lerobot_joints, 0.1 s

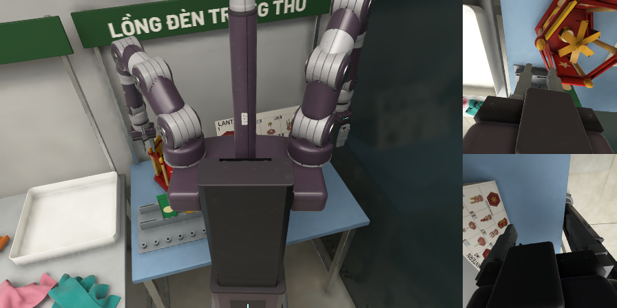R joints 32 12 18 138 1 12 36, 260 -310 379, 0 0 -100, -93 -38 0, 94. L joints 39 48 25 92 1 15 -27, 359 428 225, 0 -1 -100, 21 -98 1, 30. Torso joints 962. Base. Camera -637 -10 1140, 72 6 -69, 4 -100 -5
{"right_j1.pos": 31.6, "right_j2.pos": 12.4, "right_j3.pos": 17.7, "right_j4.pos": 138.2, "right_j5.pos": 0.5, "right_j6.pos": 11.8, "right_j7.pos": 35.6, "right_grip.pos": 100, "left_j1.pos": 38.8, "left_j2.pos": 48.3, "left_j3.pos": 25.3, "left_j4.pos": 91.9, "left_j5.pos": 1.1, "left_j6.pos": 14.6, "left_j7.pos": -27.4, "left_grip.pos": 32, "t1.pos": 962.1, "forward.pos": 0.0, "left.pos": 0.0, "turn_left.pos": 0.0}

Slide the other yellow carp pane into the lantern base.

{"right_j1.pos": 31.5, "right_j2.pos": 12.5, "right_j3.pos": 17.6, "right_j4.pos": 138.1, "right_j5.pos": 0.6, "right_j6.pos": 11.8, "right_j7.pos": 35.6, "right_grip.pos": 100, "left_j1.pos": 43.9, "left_j2.pos": 43.4, "left_j3.pos": 29.6, "left_j4.pos": 99.8, "left_j5.pos": 0.8, "left_j6.pos": 7.9, "left_j7.pos": -12.8, "left_grip.pos": 32, "t1.pos": 962.1, "forward.pos": 0.0, "left.pos": -0.2, "turn_left.pos": 0.0}
